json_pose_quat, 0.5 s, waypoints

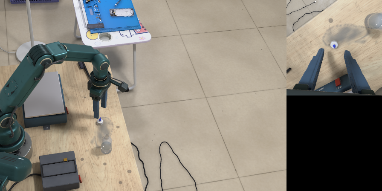R 319 71 75, 1 -2 -100, -62 -79 1, 44. Camera 105 -969 1383, 22 62 -75, 97 -24 9
{"arm": {"position": [0.319, 0.071, 0.075], "rotation": [0.009, 0.945, -0.327, 0.008], "gripper": 0.044}}

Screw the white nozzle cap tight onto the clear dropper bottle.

{"arm": {"position": [0.320, 0.071, 0.015], "rotation": [-0.001, 0.949, -0.316, 0.000]}}
